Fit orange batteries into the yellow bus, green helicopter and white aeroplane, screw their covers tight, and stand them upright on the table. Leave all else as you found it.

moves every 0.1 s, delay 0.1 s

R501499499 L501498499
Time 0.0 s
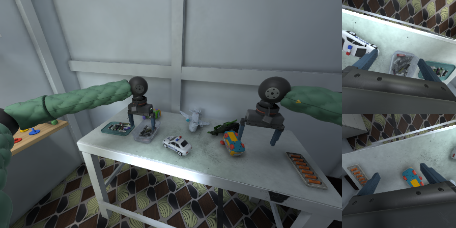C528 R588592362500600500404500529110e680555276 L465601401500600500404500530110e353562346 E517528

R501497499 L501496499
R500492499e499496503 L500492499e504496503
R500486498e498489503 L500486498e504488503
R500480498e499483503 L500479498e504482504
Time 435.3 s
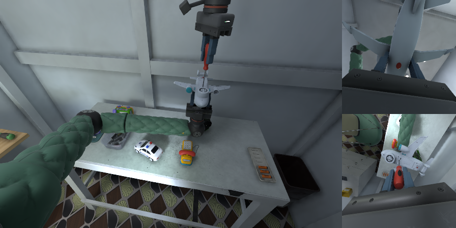C540 R532539366500600501466498594022e624452284 L533569372499400500401501517051e410605362 E509539

R501495498500465500500
R502498498500448499500e522531525
R503499497500442499500e520532525
R502498497500442499500
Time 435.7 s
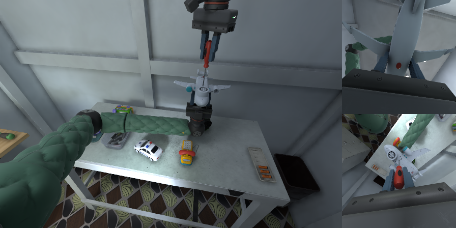C540 R532538365500600501415499552022e633463290 L533569372500400500401500516051e409605361 E509539

R501498497501441499500e517534523
R501498498501442499500e513531521
R500499499500442499500e511531522
R501499500500441499500e510531522
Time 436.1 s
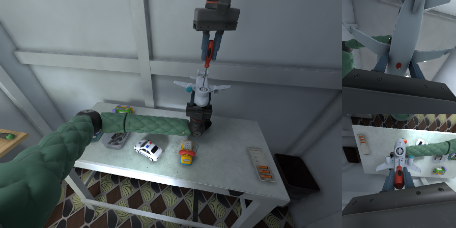C540 R533538365499600502405500468022e640475297 L533569372500400500401500516051e409605361 E509539

R501499500500441499500
R500499500500442499500e507530520
R500499500500443499500e504527518
R500498500500441499500
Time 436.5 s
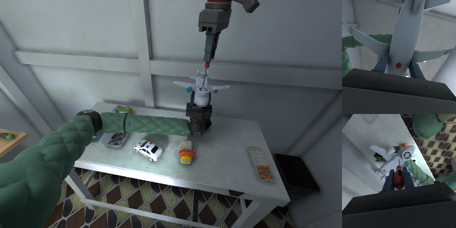C540 R533538366499600501465501406022e644487303 L533569372500400500401500516051e409605361 E509539

R499498501501442499500e503527518
R499499501501441499500
R498499501500441499500e500526518
R498499501500441499500e499525517
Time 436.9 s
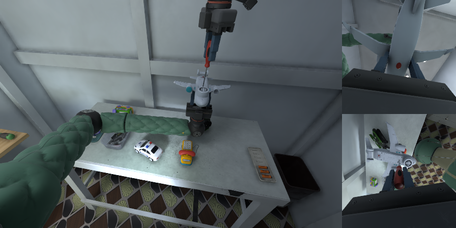C540 R533538366499600501548501412022e645497310 L533569372500400500401500516051e409605361 E509539

R497498500501441499500
R497499499501441499500e498526516
R497499499500442499500e497524515
R497499499500441499500e496523515
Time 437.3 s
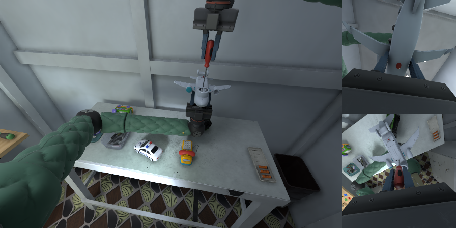C540 R533538367499600501598501482022e645506315 L533569372500400500401500516051e409605361 E509539

R497499499501442499500
R497499498501453499500e497520512
R498499498500471500500
R499497498500487500500
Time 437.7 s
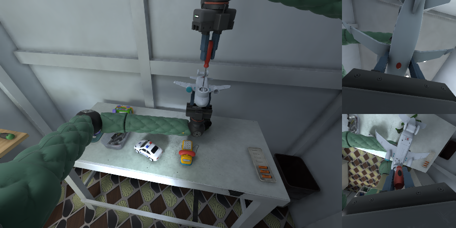C540 R532538367499600502588500547022e645512318 L533569372500400500401500516051e409605361 E509539

R499498499
hold
hold
hold
R499504498500503500500
